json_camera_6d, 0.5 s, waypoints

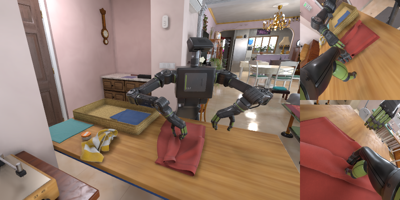R 169 211 885, 1 95 31, 95 8 -29, 17, tips 15 30 124, 21 62 126, 4 63 125, -12 63 122, -28 64 109. L 394 149 805, 1 95 32, 89 13 -43, 46, tips 15 -16 124, 21 -77 125, 4 -77 125, -12 -77 121, -28 -79 109. Base. Camera 1295, -1 -95 -31
{"right": {"position": [0.169, 0.211, 0.885], "rotation": [0.297, -0.300, 0.906, 0.955, 0.082, -0.286], "gripper": 0.017, "thumb": [0.015, 0.030, 0.124], "index": [0.021, 0.062, 0.126], "middle": [0.004, 0.063, 0.125], "ring": [-0.012, 0.063, 0.122], "little": [-0.028, 0.064, 0.109]}, "left": {"position": [0.394, 0.149, 0.805], "rotation": [0.450, -0.287, 0.845, 0.893, 0.132, -0.431], "gripper": 0.046, "thumb": [0.015, -0.016, 0.124], "index": [0.021, -0.077, 0.125], "middle": [0.004, -0.077, 0.125], "ring": [-0.012, -0.077, 0.121], "little": [-0.028, -0.079, 0.109]}, "base": [0.000, 0.000, 0.000]}

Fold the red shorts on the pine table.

{"right": {"position": [0.163, 0.210, 0.887], "rotation": [0.297, -0.301, 0.906, 0.955, 0.082, -0.286], "gripper": 0.003, "thumb": [0.015, 0.037, 0.124], "index": [0.021, 0.051, 0.125], "middle": [0.004, 0.055, 0.125], "ring": [-0.012, 0.052, 0.122], "little": [-0.028, 0.054, 0.109]}, "left": {"position": [0.394, 0.148, 0.805], "rotation": [0.450, -0.287, 0.845, 0.893, 0.132, -0.431], "gripper": 0.046, "thumb": [0.015, -0.016, 0.124], "index": [0.021, -0.077, 0.125], "middle": [0.004, -0.077, 0.125], "ring": [-0.012, -0.077, 0.121], "little": [-0.028, -0.080, 0.109]}, "base": [0.000, 0.000, 0.000]}
